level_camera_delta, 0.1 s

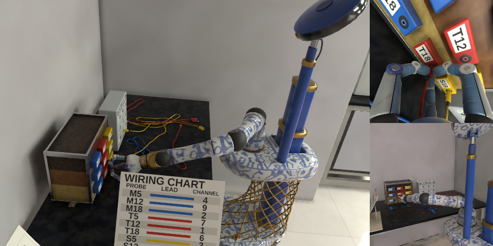R -267 935 1157, -95 32 3, -13 -48 87, 8, tips 0 -12 131, 10 6 128, -12 5 130. Base. Camera 990, 4 50 86, 100 -7 0

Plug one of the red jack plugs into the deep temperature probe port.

R482503501500500499492t500513491i481489486m521490484
